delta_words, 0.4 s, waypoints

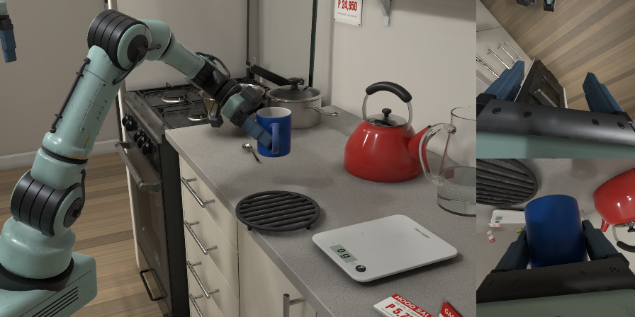R 72 402 1160, 74 58 -34, 42 -1 91, 80. L -584 233 1281, 0 100 0, -92 0 39, 94. Camera 545, -1 37 93, 100 3 0

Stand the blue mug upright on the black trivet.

R right 11 down 37 near 109 cw 18 close 10 L right 0
